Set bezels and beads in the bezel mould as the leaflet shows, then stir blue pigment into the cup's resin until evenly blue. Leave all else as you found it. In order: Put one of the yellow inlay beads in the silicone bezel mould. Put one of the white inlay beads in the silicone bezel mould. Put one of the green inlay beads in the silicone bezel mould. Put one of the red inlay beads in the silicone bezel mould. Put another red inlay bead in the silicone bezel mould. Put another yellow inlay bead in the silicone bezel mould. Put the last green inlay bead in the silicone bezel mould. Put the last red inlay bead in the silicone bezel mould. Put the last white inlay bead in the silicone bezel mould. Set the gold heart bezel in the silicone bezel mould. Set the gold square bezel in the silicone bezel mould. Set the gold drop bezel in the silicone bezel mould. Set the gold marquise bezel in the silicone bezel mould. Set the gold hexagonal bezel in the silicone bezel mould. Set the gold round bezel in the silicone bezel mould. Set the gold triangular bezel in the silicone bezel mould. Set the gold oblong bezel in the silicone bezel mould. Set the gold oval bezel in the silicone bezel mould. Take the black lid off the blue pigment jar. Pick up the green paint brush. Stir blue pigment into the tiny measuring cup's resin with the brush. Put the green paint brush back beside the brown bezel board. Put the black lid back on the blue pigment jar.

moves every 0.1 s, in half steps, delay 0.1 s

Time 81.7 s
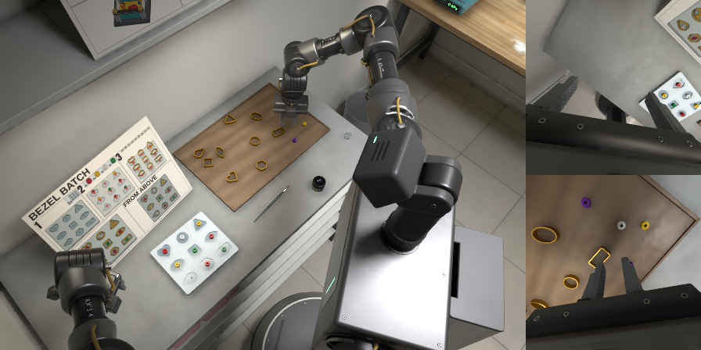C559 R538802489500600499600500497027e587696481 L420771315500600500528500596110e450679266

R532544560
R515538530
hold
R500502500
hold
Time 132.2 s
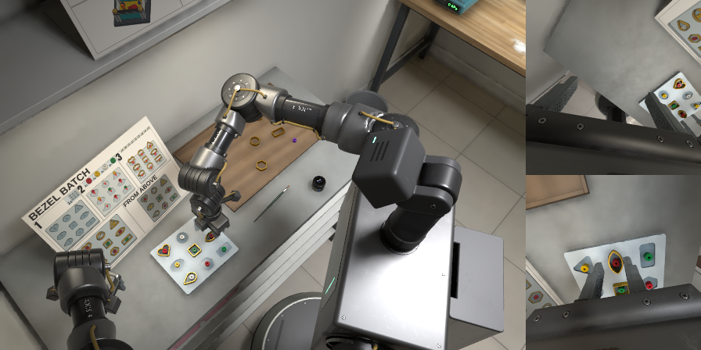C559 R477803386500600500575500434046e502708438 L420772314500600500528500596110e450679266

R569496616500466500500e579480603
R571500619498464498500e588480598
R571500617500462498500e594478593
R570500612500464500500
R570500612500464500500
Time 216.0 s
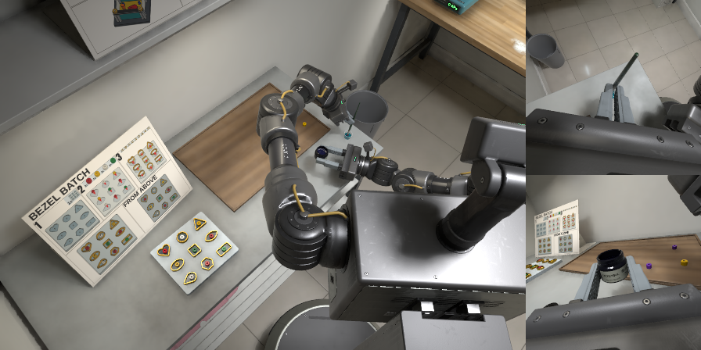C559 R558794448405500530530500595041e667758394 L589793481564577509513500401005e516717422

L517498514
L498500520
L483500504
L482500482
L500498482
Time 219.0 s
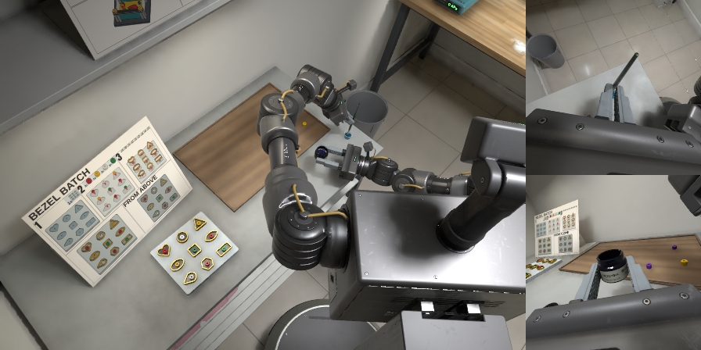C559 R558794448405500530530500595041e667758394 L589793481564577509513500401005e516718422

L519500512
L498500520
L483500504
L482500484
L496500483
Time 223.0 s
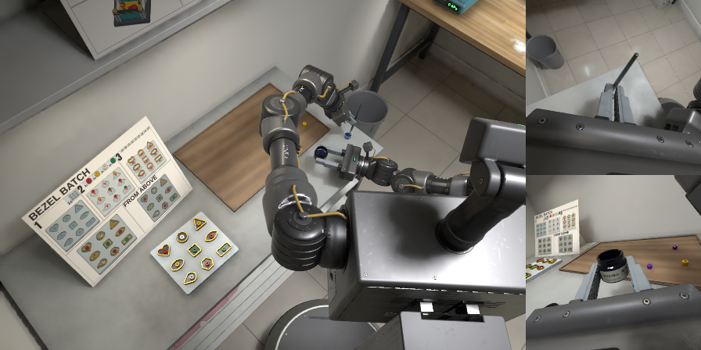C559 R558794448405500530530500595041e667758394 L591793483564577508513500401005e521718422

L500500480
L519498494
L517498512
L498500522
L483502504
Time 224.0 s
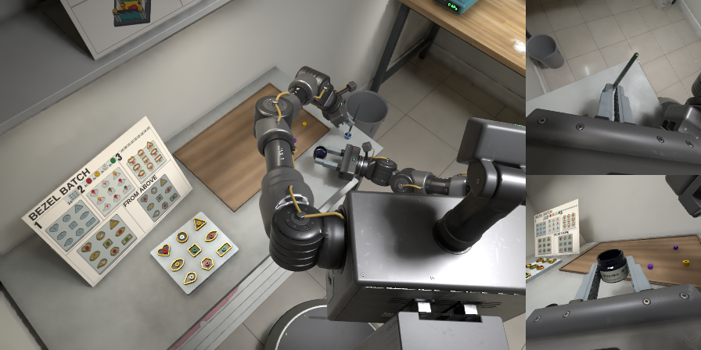C559 R557794448405500530530500595041e667758394 L591793481564576508513500401005e520719422

L483500506
L482500484
L500500482
L521498494
L517498512
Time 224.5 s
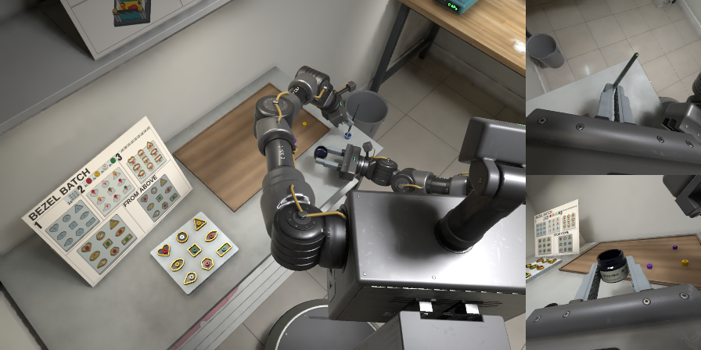C559 R557794448405500530530500595041e667758394 L590793480564576509513500401005e519719422

L498500520
L483500506
L484500484
L500498482
L519498494
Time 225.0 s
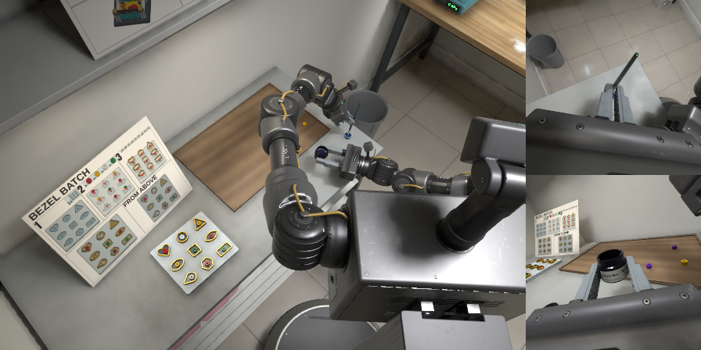C559 R558794448405500530530500595041e667758394 L589793481564577509513500401005e517719422

L517498514
L498500520
L483500504
L482500482
L500500482
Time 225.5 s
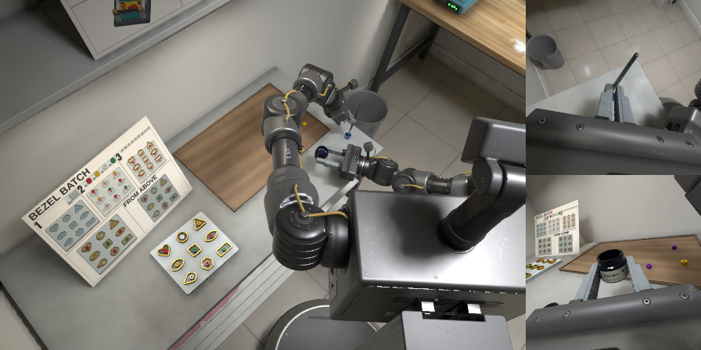C559 R558794448405500530530500595041e667758394 L590793482563577508513500401005e518719422

L519500494
L519498514
L498500522
L483500504
L482500482e458500497
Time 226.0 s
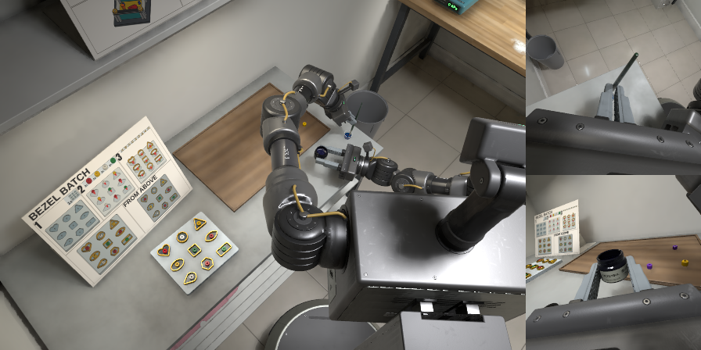C559 R559794448405500530530500595041e667758394 L591793483564577508513500401005e521718422

L500498480
L519498496
L517500514
L498500520
L483500504
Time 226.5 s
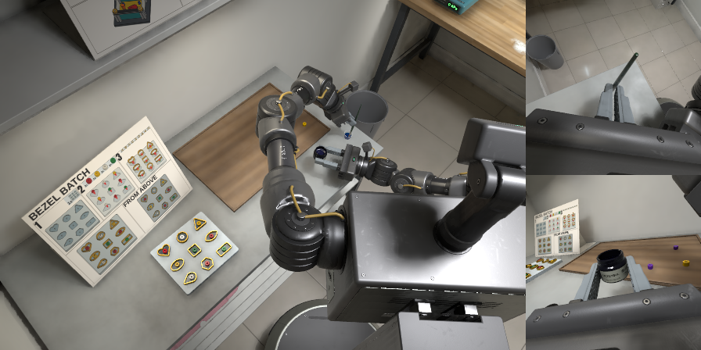C559 R558794448405500530530500595041e667758394 L591793482564577508513500401005e521718422

L484500484
L500500482
L519498494
L517498512
L498500520
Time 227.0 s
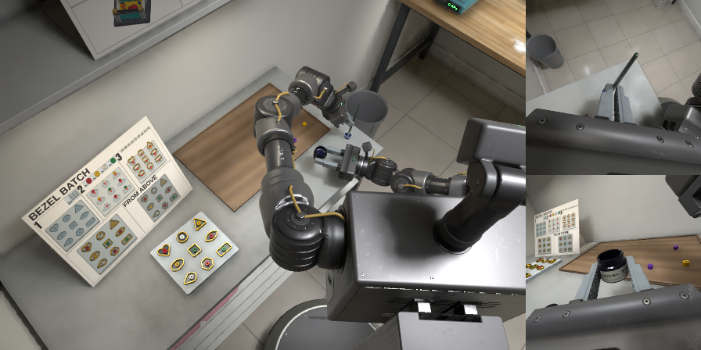C559 R557794448405500530530500595041e667758394 L591793481564576508513500401005e520718422

L483502504
L482500484
L502498482
L521498494
L517500512
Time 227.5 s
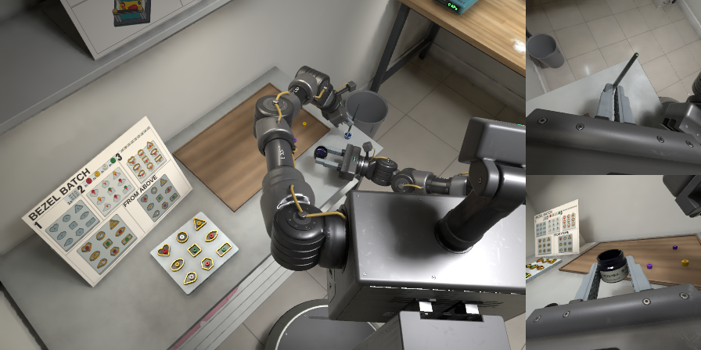C559 R557794448405500530530500595041e667758394 L590793480564576509514500401005e518719422

L496500522
L483500506
L484500484
L502500480
L521498494
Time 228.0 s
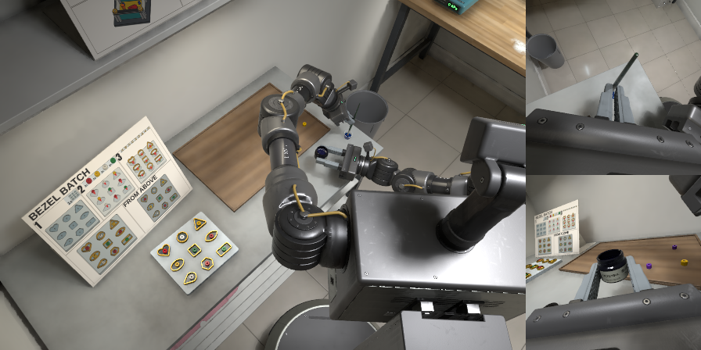C559 R558794448405500530530500595041e667758394 L589793481564577509513500401005e517719422

L517498512
L496500522
L481500504
L482500484
L496498481
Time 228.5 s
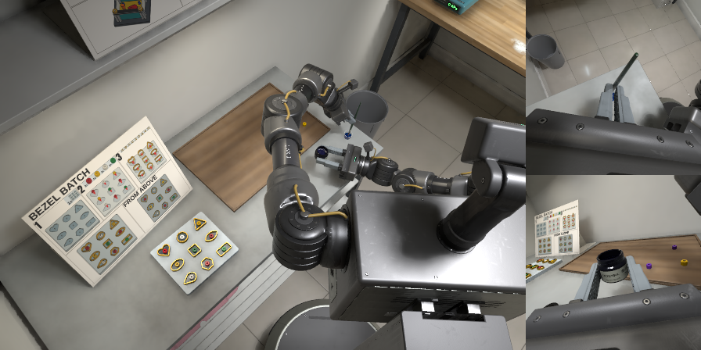C559 R558794448405500530530500595041e667758394 L590793482563577508513500401005e518719422

L513498495
L518498504
hold
hold
L498500500
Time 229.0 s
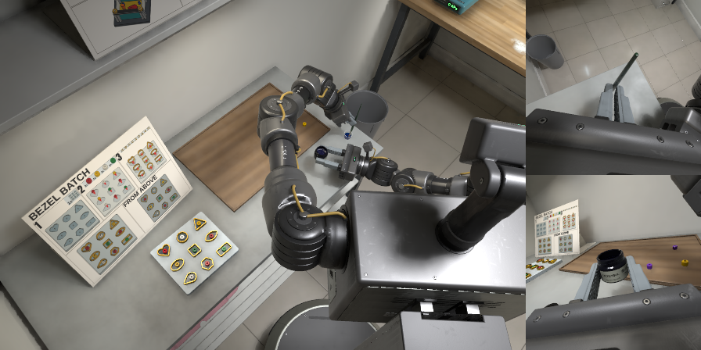C559 R558794448405500530530500595041e667758394 L592793481564577508513500401005e519719422

hold
hold
hold
hold
hold
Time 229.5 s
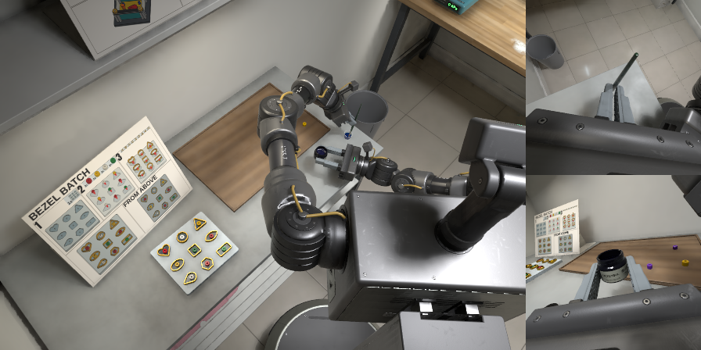C559 R558794448405500530530500595041e667758394 L591793481564577508513500401005e520719422

hold
hold
L500500502
L495500508
L491500511
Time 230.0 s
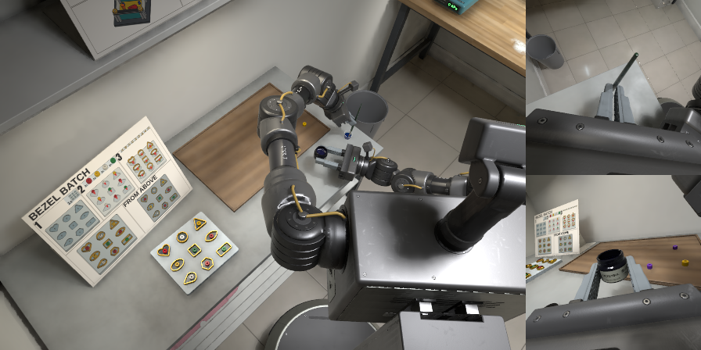C559 R558794448405500530530500595041e667758394 L591793481564577508513500401005e520719422

L488500499
L490500485
L506500485
L521498496
L515498514
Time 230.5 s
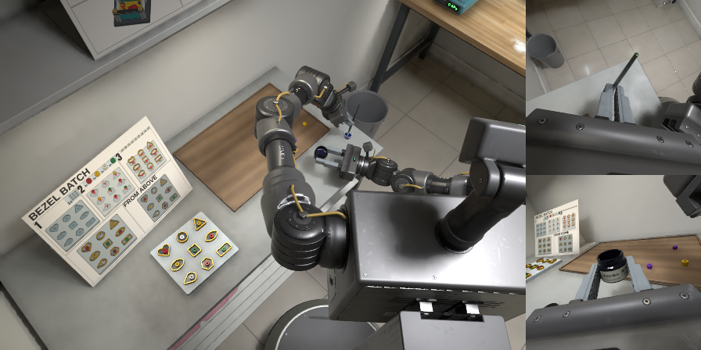C559 R558794448405500530530500595041e667758394 L590793480564577508513500401005e519719422

L494500519
L481500504
L484500482
L502500482
L521500494
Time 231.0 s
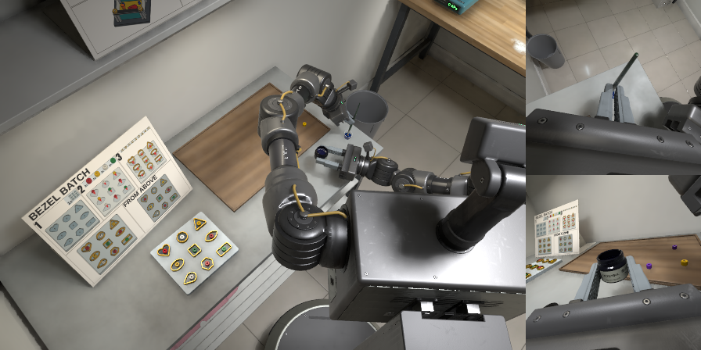C559 R558794448405500530530500595041e667758394 L589794481564577509513500401005e517719422

L517498514
L498498520
L483500504
L482500482
L500500482
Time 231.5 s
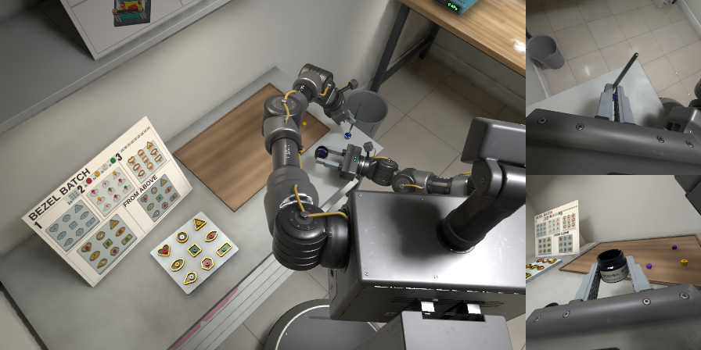C559 R558794448405500530530500595041e667758394 L590794482563577508513500401005e518719422

L519498496
L517500514
L498500520
L483500504
L484500482
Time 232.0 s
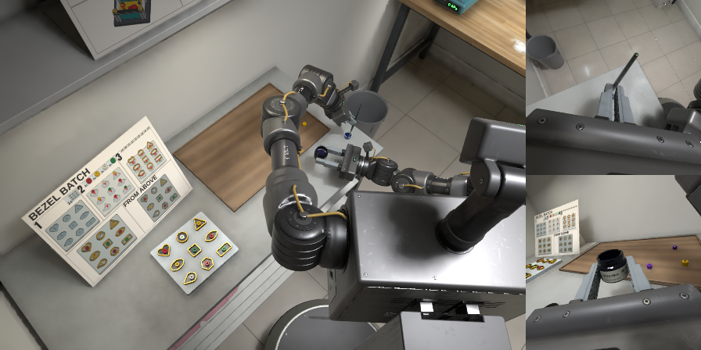C559 R559794448405500530530500595041e667758394 L591793483564577508513500401005e521719422

L500500480
L521496496
L517498514
L498500522
L483500504
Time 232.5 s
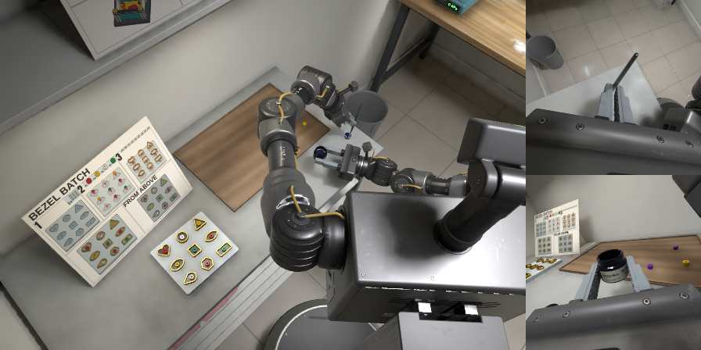C559 R558794448405500530530500595041e667758394 L592793482564577508513500401005e522719422

L482500484
L500500480
L519498494
L517498514
L498500522
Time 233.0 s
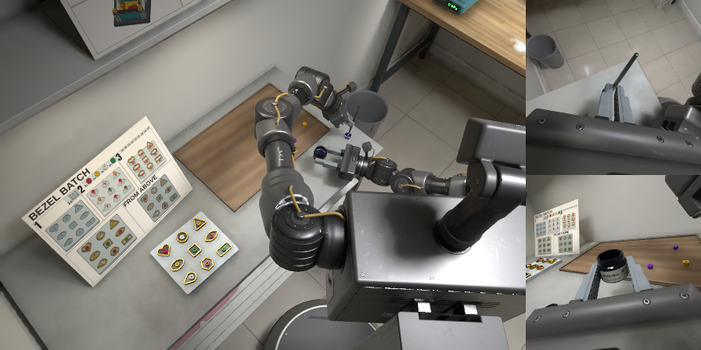C559 R557794448405500530530500595041e667758394 L591793481564576508513500401005e521719422

L483500504
L484500482
L502500480
L519498494
L517498514
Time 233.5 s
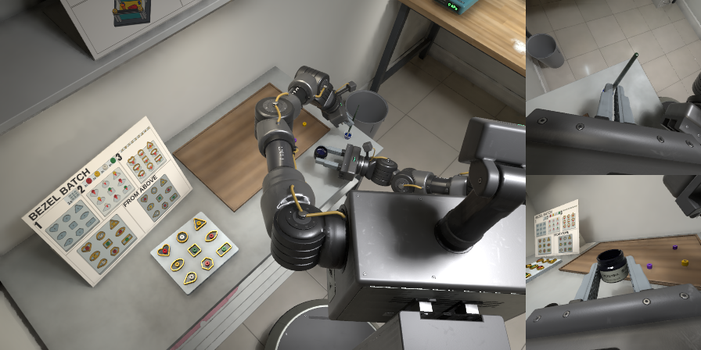C559 R557794448405500530530500595041e667758394 L590793480564576509513500401005e519720422

L498500522
L483500504
L482500482
L500500480
L521498496
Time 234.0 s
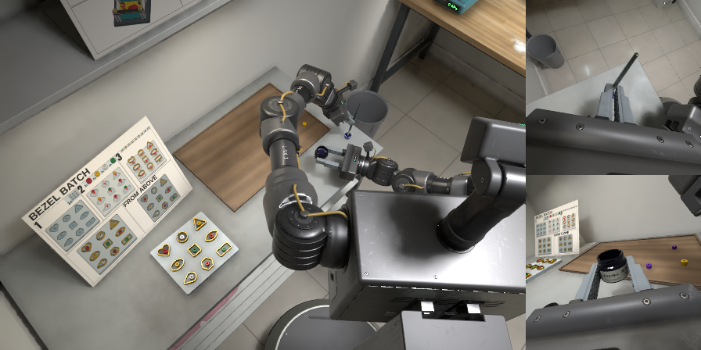C559 R558794448405500530530500595041e667758394 L589794481564577509513500401005e517720422

L517498514
L498500520
L483500504
L484500482
L500500480
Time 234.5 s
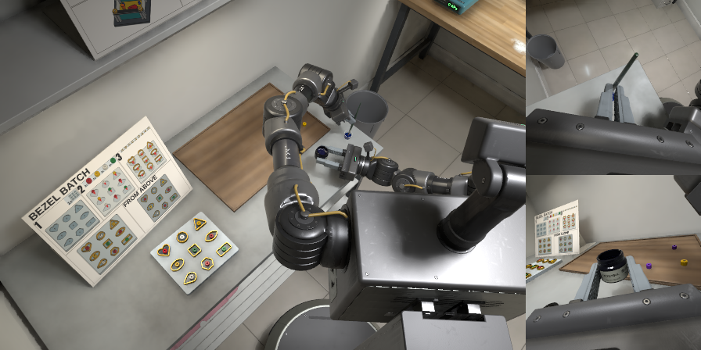C559 R558794448405500530530500595041e667758394 L590793482563577508513500401005e519720422

L519498496
L517500514
L498500522
L483500504
L484498482
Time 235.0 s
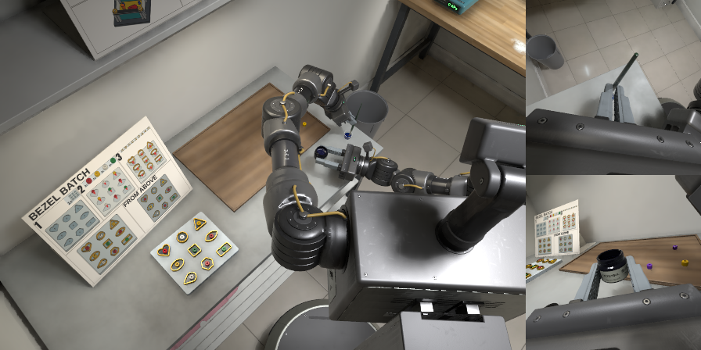C559 R559794448405500530530500595041e667758394 L591794483563577508513500401005e521719422

L500498480
L519498496
L517500514
L498500520
L483500504
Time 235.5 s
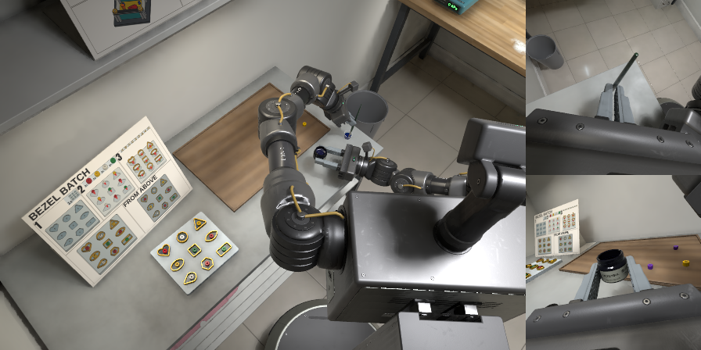C559 R558794448405500530530500595041e667758394 L591793482564577508513500401005e522719422

L484500484
L500500482
L519498494
L517498512
L498500520
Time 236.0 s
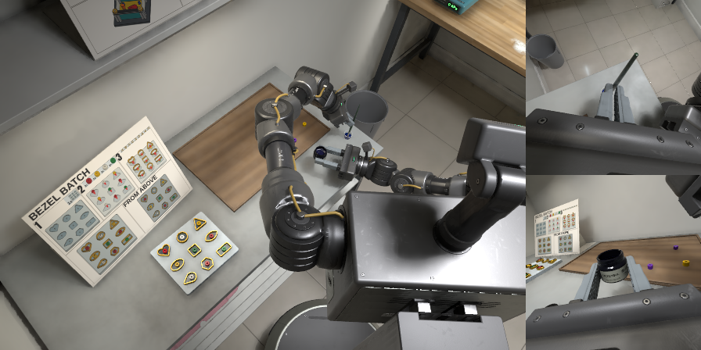C559 R557794448405500530530500595041e667758394 L591793481564576508513500401005e521720422

L483502506
L484500484e462500498
L502498482
L519498494
L515498512
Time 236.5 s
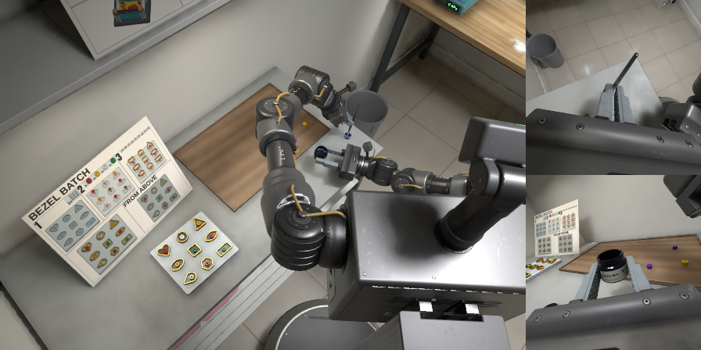C559 R557794448405500530530500595041e667758394 L590793480564576509513500401005e519720422

L496500520
L483500504
L484500484
L496500483
L513498495
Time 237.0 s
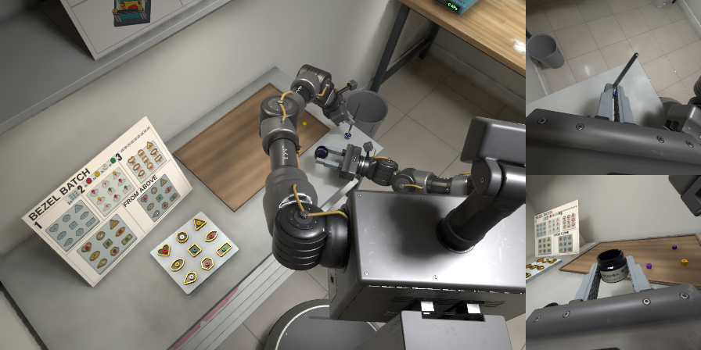C559 R558794448405500530530500595041e667758394 L589793481564577509513500401005e517720422

L518498504
hold
hold
hold
hold
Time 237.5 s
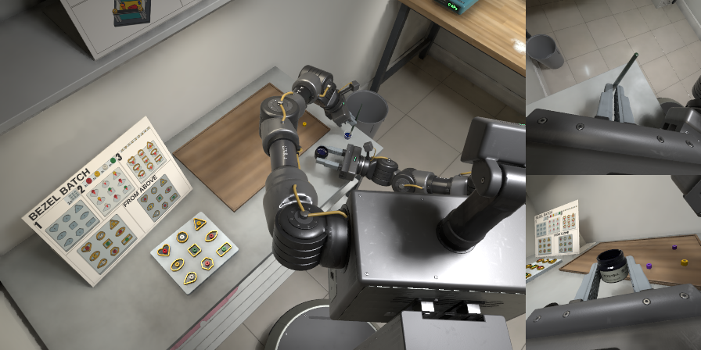C559 R558794448405500530530500595041e667758394 L591793481564577508513500401005e520719422

hold
hold
hold
hold
hold
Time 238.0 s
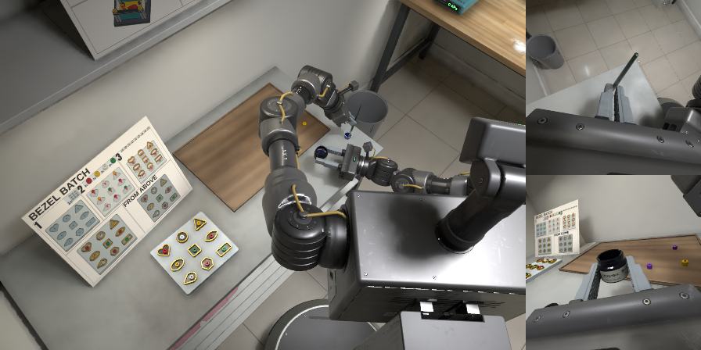C559 R558794448405500530530500595041e667758394 L591793481564577508513500401005e520719422

hold
hold
L497500508
L492500513
L488500501
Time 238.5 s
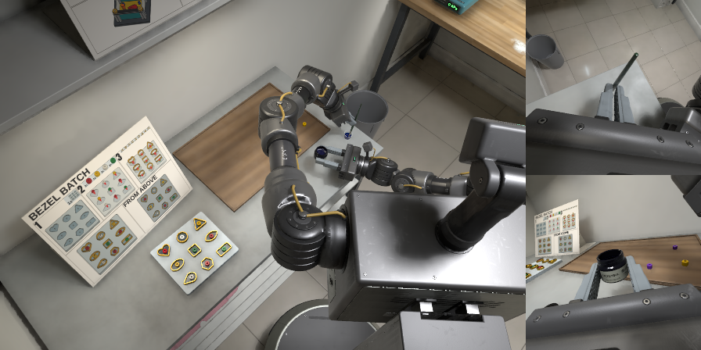C559 R558794448405500530530500595041e667758394 L591793482564577508513500401005e521719422

L488500485
L504500484
L521498496
L515500512
L496500520
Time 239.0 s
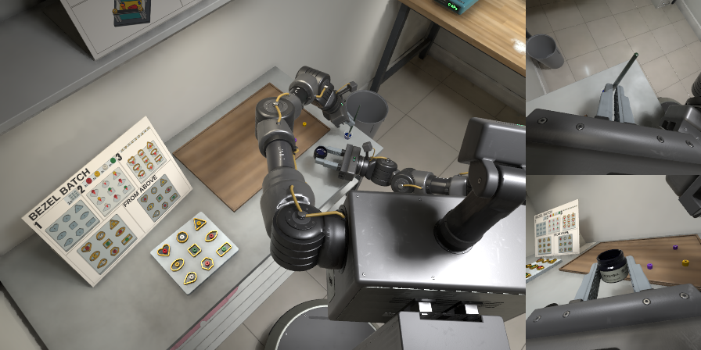C559 R558794448405500530530500595041e667758394 L591793481564576508513500401005e521720422

L483500504
L484500484
L502500480
L519498496
L515498512
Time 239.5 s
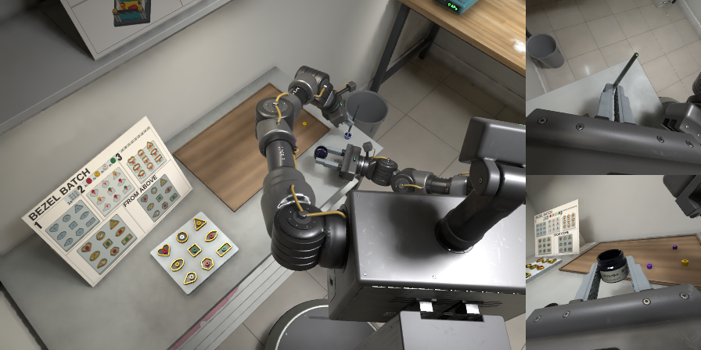C559 R557794448405500530530500595041e667758394 L590793480564576509513500401005e519720422

L498500522
L483500504
L484500484
L500500480
L519498494
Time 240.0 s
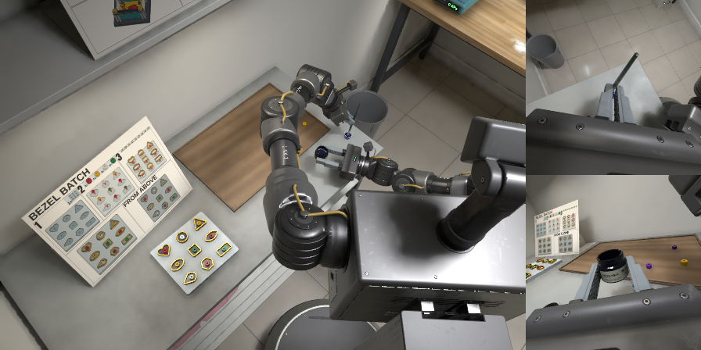C559 R558794448405500530530500595041e667758394 L589793481564577509513500401005e518720422

L517500512
L498500522
L483500506
L484500484
L502500480
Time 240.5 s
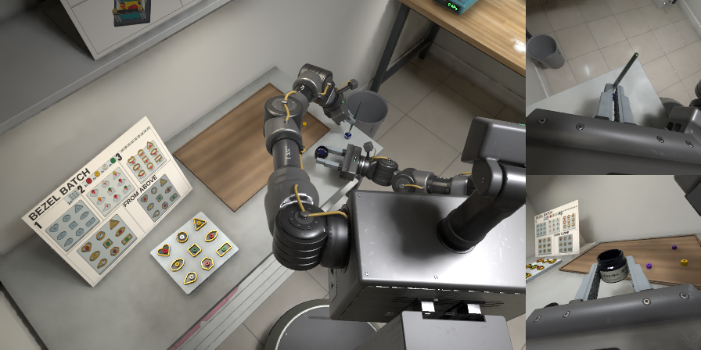C559 R558794448405500530530500595041e667758394 L590794482563577508513500401005e519720422

L519498494
L515498512
L498500520
L483500506
L484500484
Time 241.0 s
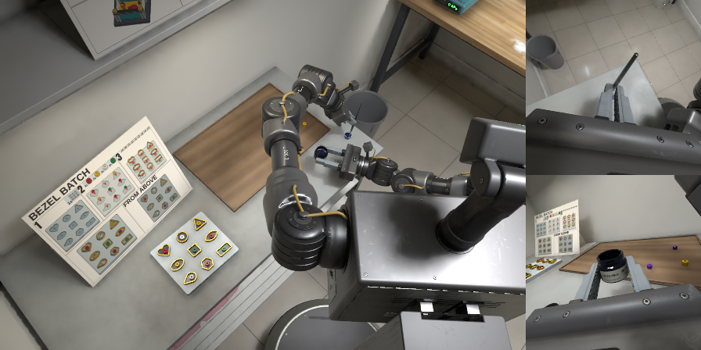C559 R559794448405500530530500595041e667758394 L591794483564577508513500401005e521719422

L500498482
L519498494
L517498514
L498500520
L483502504
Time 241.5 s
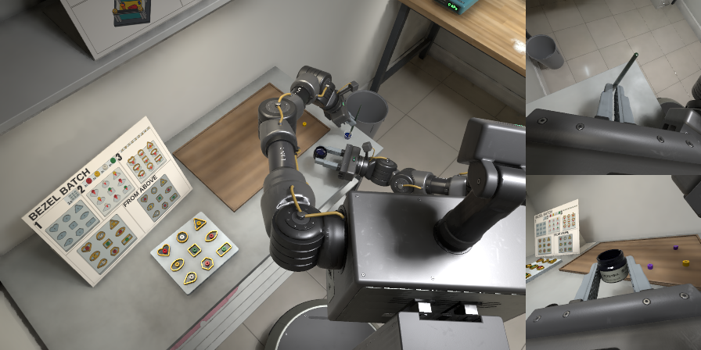C559 R558794448405500530530500595041e667758394 L591793482564577508513500401005e522719422

L484500482
L500500482
L519498496
L517500514
L498500520
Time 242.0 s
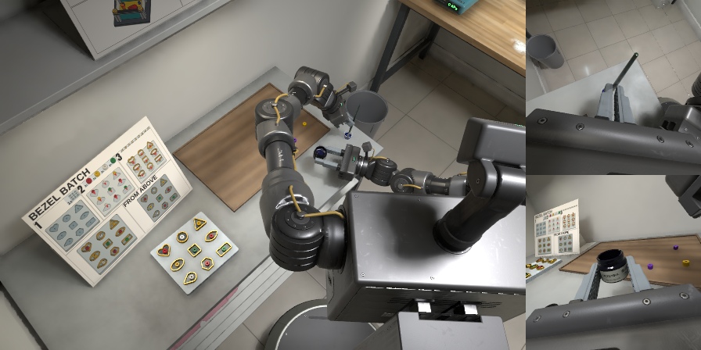C559 R557794448405500530530500595041e667758394 L591793481564576508513500401005e521720422

L483500504
L484500482
L500498482
L519498496
L517498514
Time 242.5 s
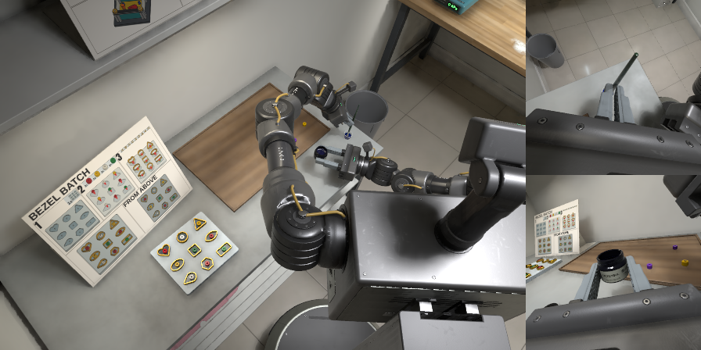C559 R557794448405500530530500595041e667758394 L590793480564576509513500401005e519721422

L498500520
L481500504
L484500482
L500500482
L519498494
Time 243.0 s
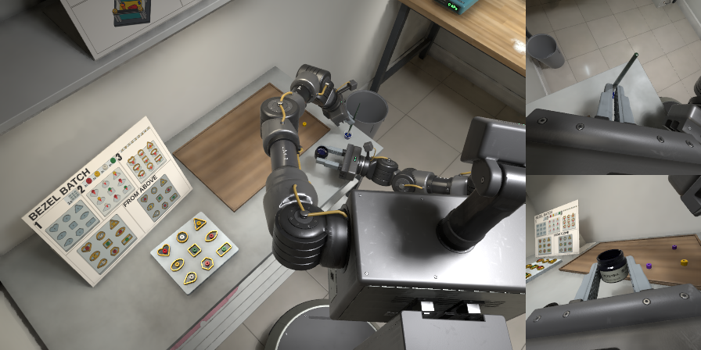C559 R558794448405500530530500595041e667758394 L589793481564577509514500401005e518721421

L517500514
L500500520
L483500504
L484500482
L500500482
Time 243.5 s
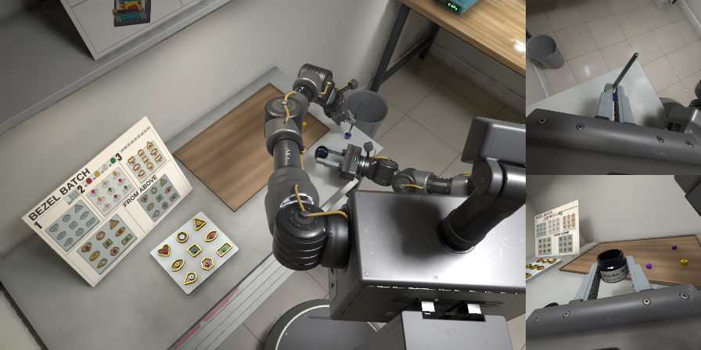C559 R558794448405500530530500595041e667758394 L590793482563577508513500401005e519720422

L519498494
L517498514
L498500520
L481502504
L484500482
